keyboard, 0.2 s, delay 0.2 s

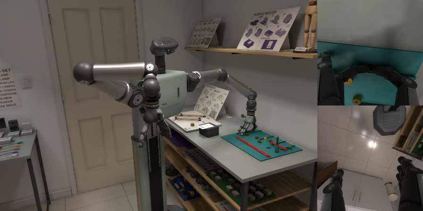R -44 450 1057, -1 100 0, 75 1 67, 126, tips 0 -75 145, 23 74 147, 0 74 147, -23 74 147. L 676 790 1885, -4 100 -2, 93 4 37, 11, tips 0 17 128, 23 -94 136, 0 -11 130, -23 -94 137. Base. Camera 800, -1 27 96, 100 5 0

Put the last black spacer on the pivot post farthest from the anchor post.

L> a1 r34 s1 x11 index 0 4 2 ring 0 5 3
